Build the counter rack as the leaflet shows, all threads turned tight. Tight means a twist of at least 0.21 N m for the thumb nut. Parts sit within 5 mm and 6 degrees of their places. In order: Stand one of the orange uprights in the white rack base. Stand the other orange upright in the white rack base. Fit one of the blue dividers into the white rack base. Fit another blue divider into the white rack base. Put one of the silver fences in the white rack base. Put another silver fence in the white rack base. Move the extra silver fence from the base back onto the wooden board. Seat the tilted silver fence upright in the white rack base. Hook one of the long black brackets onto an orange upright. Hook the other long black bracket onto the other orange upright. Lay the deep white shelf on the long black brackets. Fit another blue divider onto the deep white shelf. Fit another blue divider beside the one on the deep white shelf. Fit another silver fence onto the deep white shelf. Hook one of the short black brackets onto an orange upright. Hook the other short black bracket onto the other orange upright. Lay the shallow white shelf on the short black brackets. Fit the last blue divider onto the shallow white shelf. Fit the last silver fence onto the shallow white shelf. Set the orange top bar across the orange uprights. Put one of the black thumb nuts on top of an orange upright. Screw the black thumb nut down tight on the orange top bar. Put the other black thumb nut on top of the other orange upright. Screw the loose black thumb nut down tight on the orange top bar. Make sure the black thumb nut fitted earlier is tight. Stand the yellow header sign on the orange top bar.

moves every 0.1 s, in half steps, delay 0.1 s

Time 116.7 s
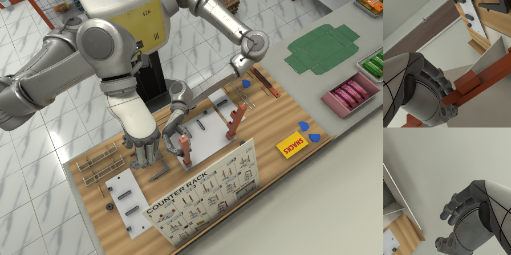C569 R463614277465587465570499429030t515527634i525574636m506574635r489574631e382606306 L487678294552502415585497552014t516465634i524435635m507435635r489435631e555656393

L500510502t501470487
L500508502t501470488
L502508504t501470488
L502508504t501470488e496502498
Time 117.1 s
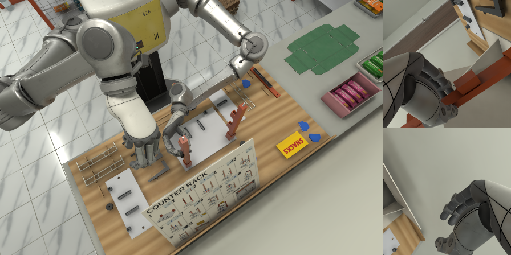C569 R463614277465587465570499429030t515527634i525574636m506574635r489574631e382606306 L487681294552502415585497552014t516465634i524435635m507435635r489435631e555658393

L502508502t501470488
L500508502t501470488
L500508502t501470487
L500508504t501470487
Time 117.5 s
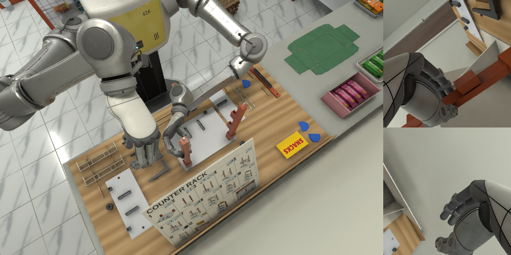C569 R463614277465587465570499429030t515527634i525574636m506574635r489574631e382606306 L487683294552502415585497552014t516465634i524435635m507435635r489435631e555659393

L500508504t501470488
L500510504t501470488
L500510502t501470488
L500508502t501470488
